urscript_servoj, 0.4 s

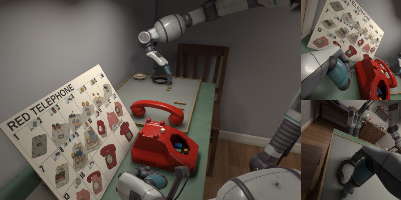R joints 31 76 -34 79 110 -91 -127, 435 -635 27, -1 1 -100, -48 88 1, 118, tips 22 -11 153, 29 127 154, 6 127 155. L joints 61 24 -41 50 113 -71 -14, 774 87 47, -52 -74 -41, -84 54 8, 0, tips 29 -53 100, 26 -59 153, 8 -54 93. Torso joints 523. Base. Camera 924 523 503, -31 -84 -44, -94 34 1
servoj([0.5445, 1.3239, -0.5903, 1.3798, 1.9285, -1.5946, -2.2169]) # right
rq_move(2) # right
set_thumb([0.022, -0.011, 0.153]) # right
set_index([0.029, 0.127, 0.154]) # right
set_middle([0.006, 0.127, 0.155]) # right
servoj([1.0576, 0.4168, -0.7161, 0.8663, 1.9703, -1.2371, -0.2523]) # left
rq_move(255) # left
set_thumb([0.029, -0.053, 0.100]) # left
set_index([0.026, -0.059, 0.153]) # left
set_middle([0.008, -0.054, 0.093]) # left
set_torso([0.523])
set_base([0.000, 0.000, 0.0000])

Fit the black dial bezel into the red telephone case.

servoj([0.5435, 1.3241, -0.5910, 1.3810, 1.9264, -1.5921, -2.2164]) # right
rq_move(24) # right
set_thumb([0.021, -0.005, 0.153]) # right
set_index([0.030, 0.123, 0.154]) # right
set_middle([0.006, 0.123, 0.155]) # right
set_thumb([0.030, -0.055, 0.100]) # left
set_index([0.026, -0.060, 0.154]) # left
set_base([0.000, 0.000, -0.0001])
